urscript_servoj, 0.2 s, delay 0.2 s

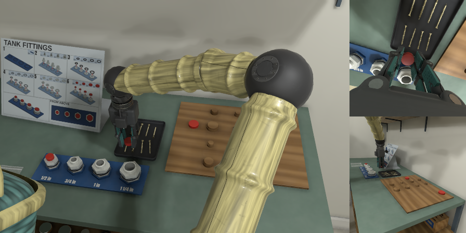R joints 132 20 51 106 -55 -63 63, 682 3 92, 1 0 -100, 1 -100 0, 29. Torso joints 507. Base. Camera -39 -262 869, 73 11 -67, 14 -99 -1
servoj([2.3007, 0.3524, 0.8933, 1.8488, -0.9543, -1.1066, 1.0932])
rq_move(189)
set_torso([0.507])
set_base([0.000, 0.000, 0.0000])

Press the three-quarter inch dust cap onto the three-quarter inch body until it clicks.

servoj([2.3064, 0.2097, 0.9599, 1.8468, -0.9042, -1.0736, 1.2241])
rq_move(208)
set_base([0.000, 0.000, 0.0001])
